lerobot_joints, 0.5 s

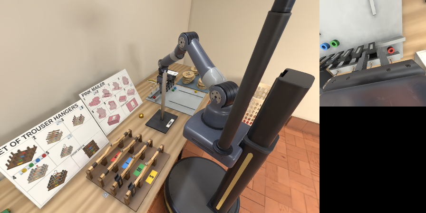R joints 15 67 60 0 53 -31, 619 -147 79, 1 0 -100, -27 96 0, 33. Torso joints 544. Base. Camera -173 708 776, 55 -58 -60, -71 -71 4
{"j1.pos": 14.8, "j2.pos": 67.0, "j3.pos": 59.7, "j4.pos": 0.3, "j5.pos": 52.7, "j6.pos": -30.7, "grip.pos": 30, "t1.pos": 543.8, "forward.pos": 0.0, "left.pos": 0.0, "turn_left.pos": 0.0}

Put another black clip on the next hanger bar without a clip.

{"j1.pos": 14.9, "j2.pos": 66.9, "j3.pos": 59.9, "j4.pos": 0.2, "j5.pos": 52.6, "j6.pos": -30.8, "grip.pos": 0, "t1.pos": 543.8, "forward.pos": 0.0, "left.pos": 0.0, "turn_left.pos": 0.0}
